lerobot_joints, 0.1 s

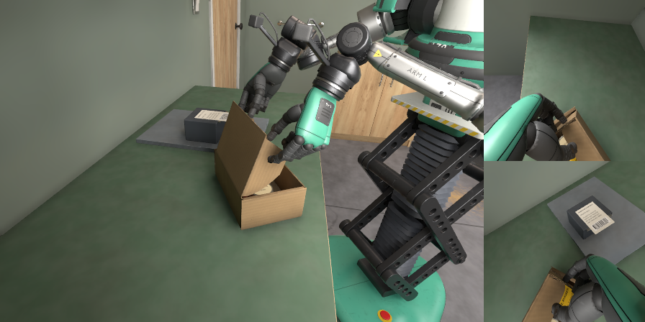R joints 56 35 -55 109 36 -94 150, 549 -89 180, 46 56 -69, 23 -82 -52, 22, tips 15 23 124, 15 77 124, 6 43 73, -10 39 65, -22 38 59. L joints 59 35 -57 107 38 -94 149, 550 84 180, 43 -56 -71, -24 -83 51, 20, tips 15 -23 124, 15 -72 126, 6 -43 74, -10 -40 66, -21 -39 60. Torso joints 292. Base. Camera 747 515 425, -26 -82 -51, -96 29 2
{"right_j1.pos": 56.3, "right_j2.pos": 35.4, "right_j3.pos": -55.2, "right_j4.pos": 108.9, "right_j5.pos": 35.9, "right_j6.pos": -93.8, "right_j7.pos": 150.0, "right_grip.pos": 23, "right_thumb_x.pos": 14.9, "right_thumb_y.pos": 23.2, "right_thumb_z.pos": 124.5, "right_index_x.pos": 15.1, "right_index_y.pos": 76.7, "right_index_z.pos": 124.4, "right_middle_x.pos": 6.4, "right_middle_y.pos": 43.2, "right_middle_z.pos": 73.5, "right_ring_x.pos": -9.8, "right_ring_y.pos": 39.4, "right_ring_z.pos": 65.1, "right_little_x.pos": -21.5, "right_little_y.pos": 38.5, "right_little_z.pos": 58.7, "left_j1.pos": 58.8, "left_j2.pos": 34.8, "left_j3.pos": -57.3, "left_j4.pos": 107.3, "left_j5.pos": 37.8, "left_j6.pos": -93.8, "left_j7.pos": 148.6, "left_grip.pos": 21, "left_thumb_x.pos": 15.0, "left_thumb_y.pos": -22.9, "left_thumb_z.pos": 124.4, "left_index_x.pos": 15.0, "left_index_y.pos": -72.4, "left_index_z.pos": 125.6, "left_middle_x.pos": 6.1, "left_middle_y.pos": -43.1, "left_middle_z.pos": 73.9, "left_ring_x.pos": -9.6, "left_ring_y.pos": -39.8, "left_ring_z.pos": 65.7, "left_little_x.pos": -21.0, "left_little_y.pos": -38.8, "left_little_z.pos": 59.7, "t1.pos": 292.5, "forward.pos": 0.0, "left.pos": 0.0, "turn_left.pos": 0.0}

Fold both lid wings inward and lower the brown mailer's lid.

{"right_j1.pos": 56.3, "right_j2.pos": 35.3, "right_j3.pos": -55.2, "right_j4.pos": 108.9, "right_j5.pos": 35.9, "right_j6.pos": -93.8, "right_j7.pos": 150.0, "right_grip.pos": 20, "right_thumb_x.pos": 15.1, "right_thumb_y.pos": 23.0, "right_thumb_z.pos": 124.5, "right_index_x.pos": 15.1, "right_index_y.pos": 71.0, "right_index_z.pos": 124.5, "right_middle_x.pos": 6.4, "right_middle_y.pos": 43.4, "right_middle_z.pos": 73.6, "right_ring_x.pos": -9.8, "right_ring_y.pos": 40.4, "right_ring_z.pos": 65.8, "right_little_x.pos": -21.4, "right_little_y.pos": 39.4, "right_little_z.pos": 59.4, "left_j1.pos": 58.7, "left_j2.pos": 34.7, "left_j3.pos": -57.3, "left_j4.pos": 107.4, "left_j5.pos": 37.8, "left_j6.pos": -93.9, "left_j7.pos": 148.7, "left_grip.pos": 3, "left_thumb_x.pos": 15.2, "left_thumb_y.pos": -23.1, "left_thumb_z.pos": 124.5, "left_index_x.pos": 16.5, "left_index_y.pos": -60.0, "left_index_z.pos": 123.5, "left_middle_x.pos": 6.0, "left_middle_y.pos": -43.3, "left_middle_z.pos": 73.8, "left_ring_x.pos": -9.6, "left_ring_y.pos": -39.8, "left_ring_z.pos": 65.4, "left_little_x.pos": -20.7, "left_little_y.pos": -38.7, "left_little_z.pos": 59.7, "t1.pos": 292.4, "forward.pos": -0.1, "left.pos": -0.1, "turn_left.pos": 0.0}
